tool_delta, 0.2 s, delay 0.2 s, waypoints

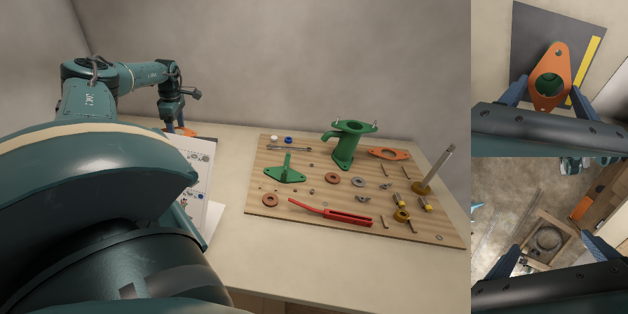R 489 187 -205, 0 100 0, -58 0 81, 110. L -205 449 678, -1 100 0, -15 0 -99, 75. Base. Head 54 40. Camera 558, 0 64 76, 100 0 0

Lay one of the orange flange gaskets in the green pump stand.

R500500500 L500500514500500500495 B500500500 E500500
